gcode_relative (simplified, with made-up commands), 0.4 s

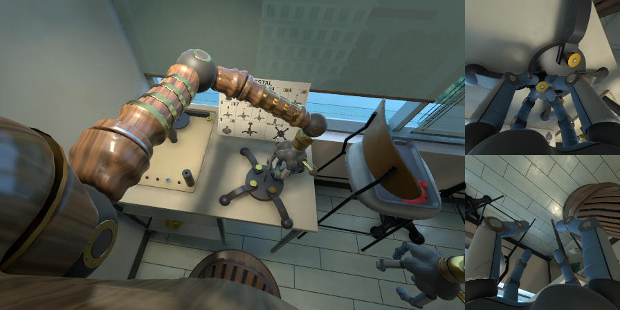R 304 -500 933, 0 0 -100, 0 100 0, 80, tips 0 -50 179, 50 0 179, 0 50 179, -50 0 179. L 557 -40 929, -20 22 -95, -98 -11 18, 22, tips 0 21 180, 23 -1 179, 0 -21 178, -20 1 178. Base. Camera 103 18 1702, 52 17 -84, 31 -95 0

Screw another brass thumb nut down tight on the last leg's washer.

T1 G91 G1 X0.0 Y0.0 Z0.0 A0.0 B0.0 C0.0 S79.4
T2 G91 G1 X-0.2 Y0.9 Z-0.2 A-10.3 B5.4 C-39.4 S7.5
